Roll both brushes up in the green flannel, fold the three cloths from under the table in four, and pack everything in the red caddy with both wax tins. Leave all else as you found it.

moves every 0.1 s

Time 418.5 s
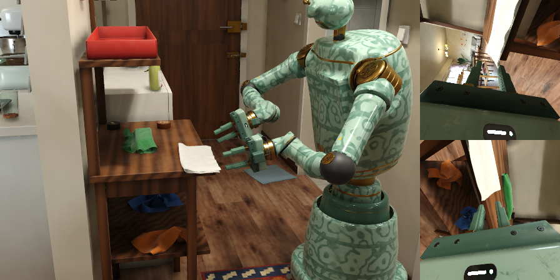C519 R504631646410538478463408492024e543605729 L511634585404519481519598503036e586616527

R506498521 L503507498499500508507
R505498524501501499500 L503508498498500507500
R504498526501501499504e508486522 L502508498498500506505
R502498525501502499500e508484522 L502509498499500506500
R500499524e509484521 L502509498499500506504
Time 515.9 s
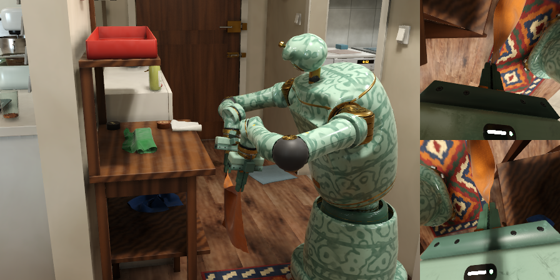C519 R513664638488595470403482483002e520622726 L523661589483599503595515527002e552602518

R500494502507500502500 L500503498500508503500
R500496501504500501500 L500503499
hold
L500501501500501500500
L501500500
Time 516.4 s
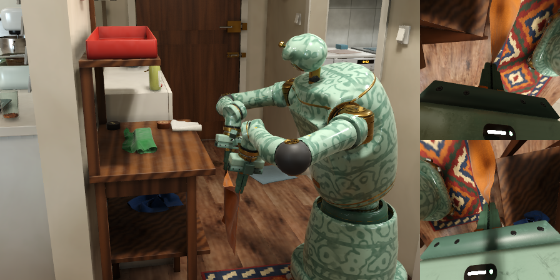C519 R513662639487596477403482481002e518619723 L523662589481598505596518519002e553604516

hold
hold
hold
hold
R501499500 L500498500
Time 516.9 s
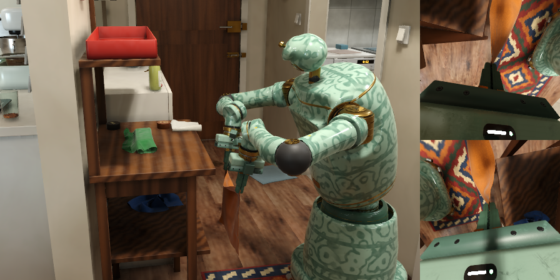C519 R513662639487596476403482481002e518619723 L523662589481598505597518519002e553604516

R501493500e502487501 L501492501e502488501
R501484500e505476501 L501484501500500501500e506478502
R501476500500500501500e507468502 L501477500e509471503
R502473500e507465501 L502473500e509469503
R501473500e507465501 L501473500e509469503
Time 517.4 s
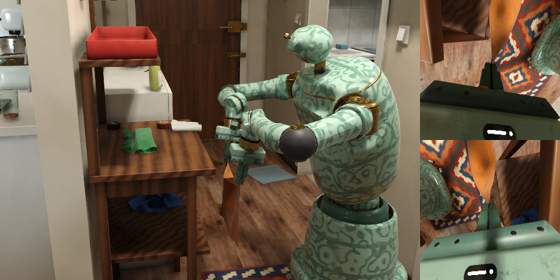C519 R514653639486596476404481481002e520607723 L523653589480598505596518519002e556593517

R501476500e508469501 L500476500e509472503
R501479500e509473501 L501479500e509475503
R500479500e509473501 L501479500e509475503
R500478500e509472501 L501478500e509474503
R500478500e509472501 L500478500e508474504
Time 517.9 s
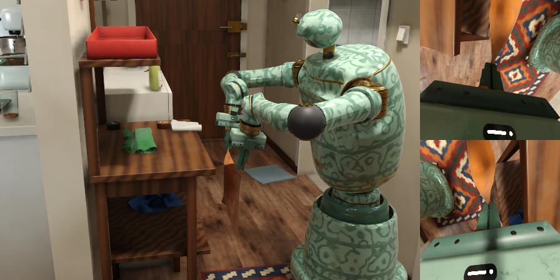C519 R514640639486596476404482481002e524592723 L523640589480598505596518519002e561579519

R501479500e508473500 L500479500e508475504
R500481500e508475500 L500481500e508477504
R500483500e508476500 L500482500e508478504
R500487500e508479500 L500486500e507481504
R501494500e506486500 L500494500500500500500e505489503
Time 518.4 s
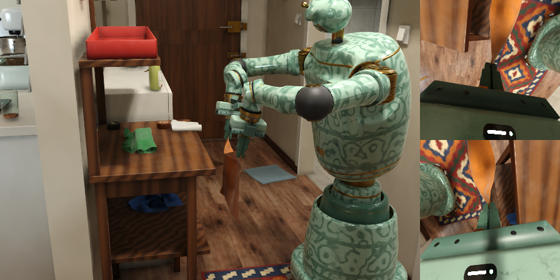C519 R513630639486596476404481481002e529580723 L523630589480598505596518519002e565568521

R500499500500500499500
R500501500
hold
L501499500500500500500
hold
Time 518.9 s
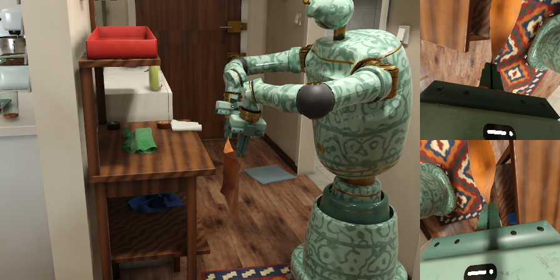C519 R513630639487596476403482481002e529578723 L523630589481598505596518519002e565567521

R500500500
hold
R498500501 L498500500
R494500502501500500500 L494500499
R490500502 L490500498499500499500
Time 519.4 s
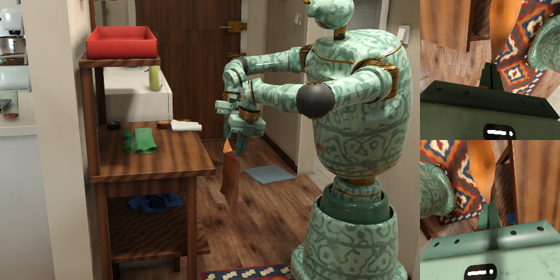C519 R512630639487596477403483481002e529578723 L522630588481598505596518519002e565567522

R488500502502500501500 L489500497
R486500503 L487499496499500500500
R486500503502500501500 L486499496
R485499502502500501500 L485499497499500500500
R484499501503500501500 L485499497498500500500
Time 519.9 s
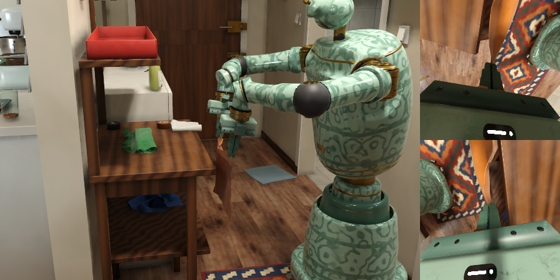C519 R505629640486597480403482481002e529577721 L515629587482598503597517519002e563567524

R483499500 L483499496
R482500499502500501500 L482499496
R481499499 L482499496
R481499498 L482499496
R480499497 L481499496
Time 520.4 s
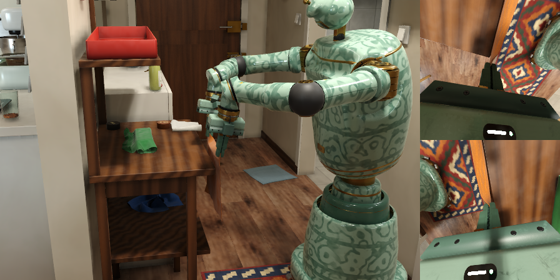C519 R495629640486597483404482480002e527577717 L506629585482598502597517519002e560568527

R480499496 L480499495
R479498496 L479498495
R478498496 L479498496
R478498496 L479499496
R479498496 L479499495
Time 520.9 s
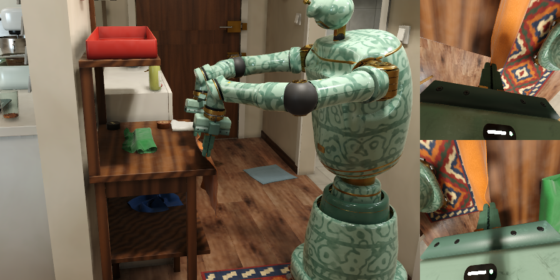C519 R484628638486597483404483480002e525577711 L494628582483598502597517519002e557568532

R479498496 L479498495
R478499496 L479498496499500501500
R478499496500500502500 L479499496499500503500
R478499495499500504500 L479499496499500505500
R479498495499501506500 L479498496499500505500
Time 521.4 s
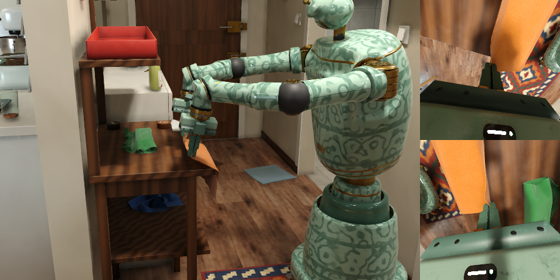C519 R473627636485597483404481480002e524577703 L484627580481598502596519519002e554569538

R480499495499501506500 L479499496499500505500
R479499496499500506500 L479499496499500506500
R480499496499499505500 L480500496499500506500
R481499496499500505500 L481499496499500505500
R481500496499500506500 L482500497499500505500
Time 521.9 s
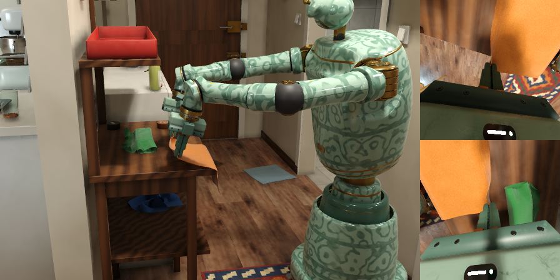C519 R461626634475595481406472481002e523577698 L472626578471596500594528518002e552571543

R481500496499500506500 L482500497499500506500
R483500496498500507500 L483500497498500507500
R484500497498500507500 L484500496498500507500
R485501497499500507500 L485500497498500507500
R486501497499500506500 L486500497499500507500
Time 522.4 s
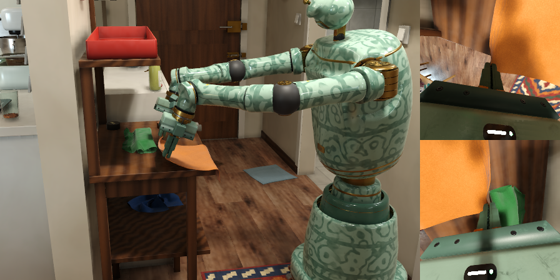C519 R452626632465591479410461482002e523578694 L463626576461592497591539518002e550572547

R487500496499500506500 L487500497499500506500
R488500497499500506500 L488500497499500505500
R490500498499501505500 L490500499499500505500
R493500499499500503500 L493501499
R497500499499500502500
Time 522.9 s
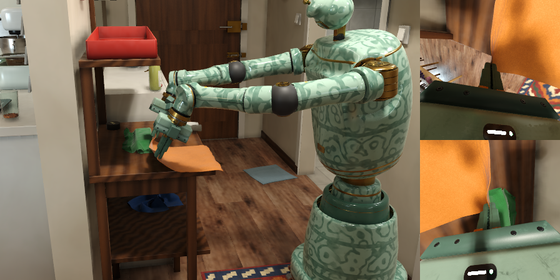C519 R446626631457588478413453482002e523579691 L457626575454589496587546517002e550573549

hold
hold
hold
L500500500
hold
R501499500
